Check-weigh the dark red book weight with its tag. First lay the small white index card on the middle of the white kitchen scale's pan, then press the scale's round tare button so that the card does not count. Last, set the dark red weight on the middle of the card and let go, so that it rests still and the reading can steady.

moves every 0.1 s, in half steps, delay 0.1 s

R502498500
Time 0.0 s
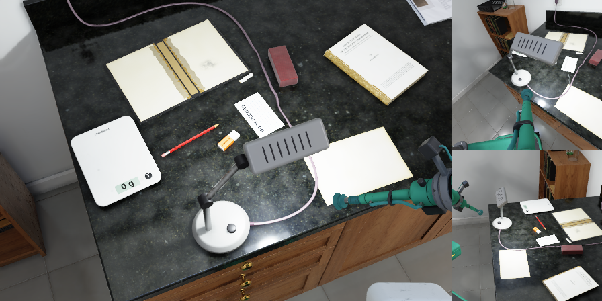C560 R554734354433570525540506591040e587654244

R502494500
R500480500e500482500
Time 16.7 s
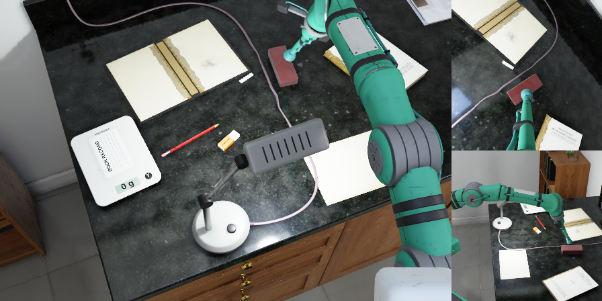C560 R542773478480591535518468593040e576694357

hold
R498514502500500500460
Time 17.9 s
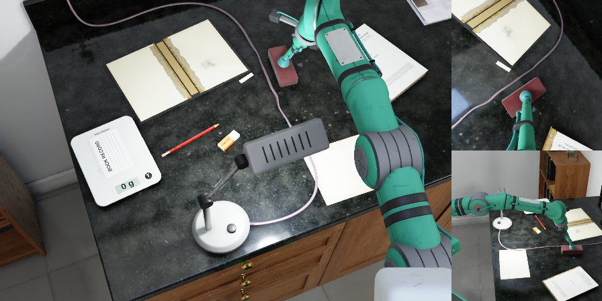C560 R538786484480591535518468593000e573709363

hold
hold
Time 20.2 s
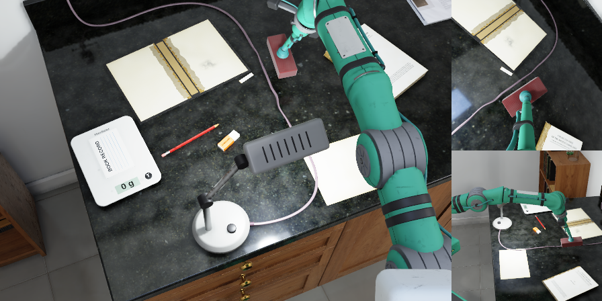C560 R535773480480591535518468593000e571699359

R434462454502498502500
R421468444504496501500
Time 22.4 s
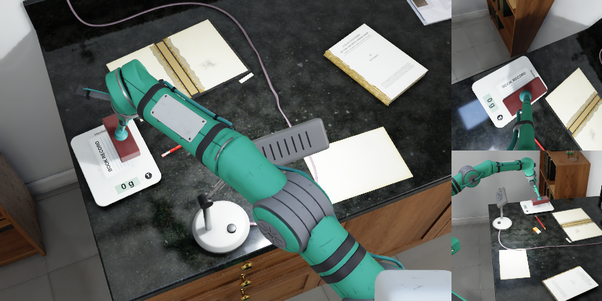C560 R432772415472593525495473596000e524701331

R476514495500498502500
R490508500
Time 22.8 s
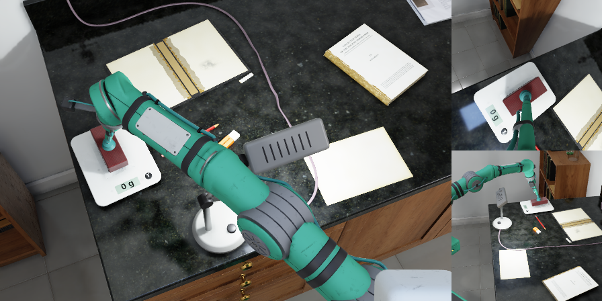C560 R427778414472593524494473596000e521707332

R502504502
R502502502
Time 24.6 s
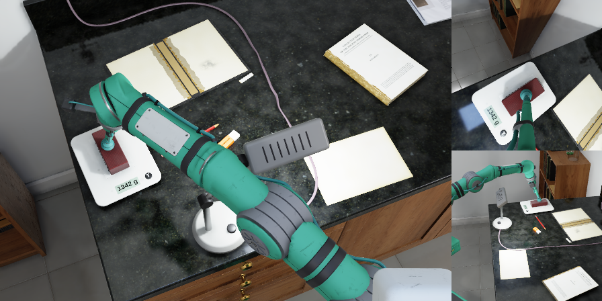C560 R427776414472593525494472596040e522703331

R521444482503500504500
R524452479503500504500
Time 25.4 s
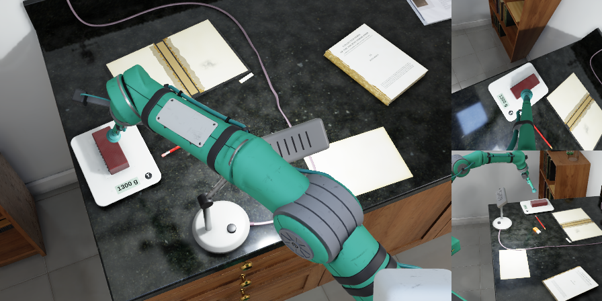C560 R437754405466589530496467594040e536675319

hold
R502496498500500500500
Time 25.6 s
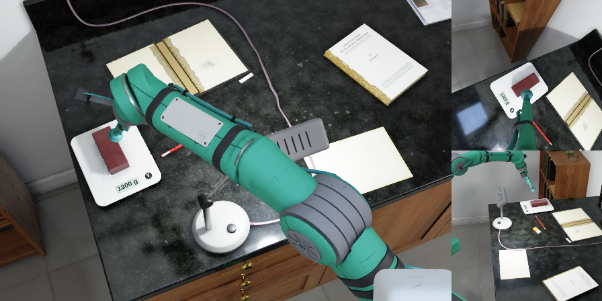C560 R438753405466589530496467594040e537674319

hold
hold
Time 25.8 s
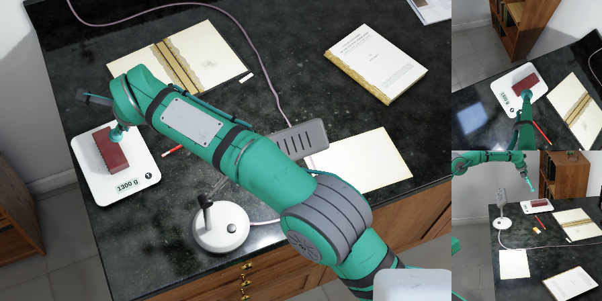C560 R438753404466589530496467594040e537674319

R502498500
hold
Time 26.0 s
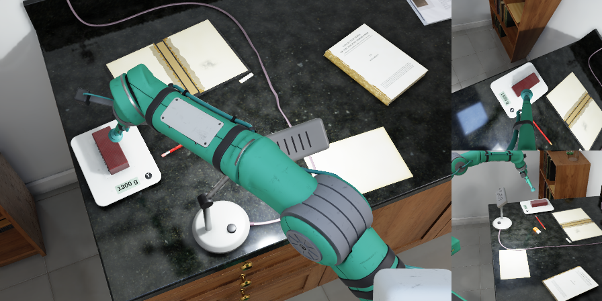C560 R438753404466589530496467594040e537674319

hold
hold
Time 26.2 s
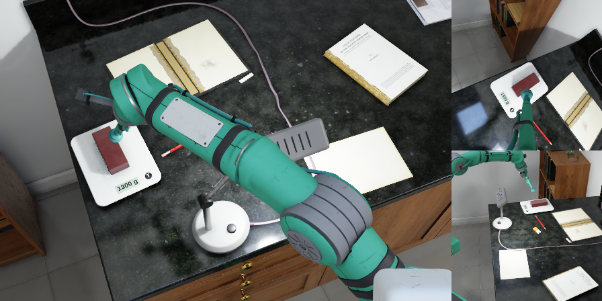C560 R438753405466589530496467594040e537674319

hold
hold
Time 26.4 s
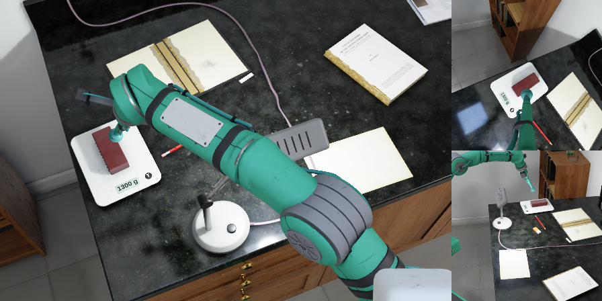C560 R438753405466589530496467594040e537674319

done
